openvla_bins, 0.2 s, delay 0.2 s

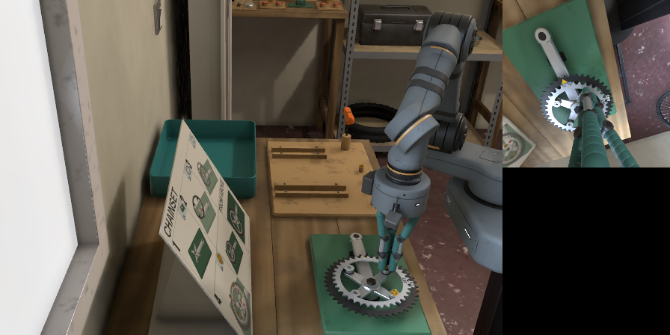R 272 190 1151, -3 87 49, 92 -17 35, 7. Base. Camera 799, 2 -87 -49

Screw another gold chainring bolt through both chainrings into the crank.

128 128 129 127 193 165 1 128 128 128
